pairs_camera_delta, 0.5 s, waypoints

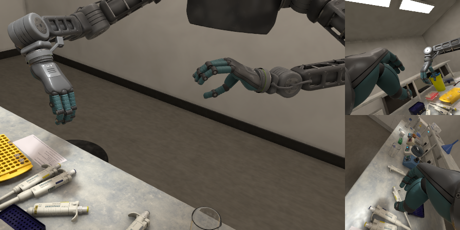R -294 -3 820, -11 88 47, 74 39 -55, 40, tips 15 19 124, 21 74 125, 4 74 125, -12 75 122. L 81 -77 801, -88 45 13, 42 63 65, 54, tips 15 -12 124, 21 -81 126, 4 -81 125, -12 -82 122. Base. Camera 650, 9 -87 -48

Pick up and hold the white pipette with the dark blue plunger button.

R: position x=+0 y=+0 z=+0 rotation rx=+0.0 ry=+0.1 rz=+0.0 grip=-1 thumb thumb_x=+0 thumb_y=+1 thumb_z=+0 index index_x=+0 index_y=+0 index_z=+0 middle middle_x=+0 middle_y=+0 middle_z=+0 ring ring_x=+0 ring_y=+0 ring_z=+0 | L: position x=+0 y=+4 z=-69 rotation rx=-12.6 ry=+6.6 rz=+21.1 grip=+1 thumb thumb_x=+0 thumb_y=+0 thumb_z=+0 index index_x=+0 index_y=+0 index_z=+0 middle middle_x=+0 middle_y=+1 middle_z=+0 ring ring_x=+0 ring_y=+0 ring_z=+0 | base forward=+0 left=+0 turn_left=+0.0
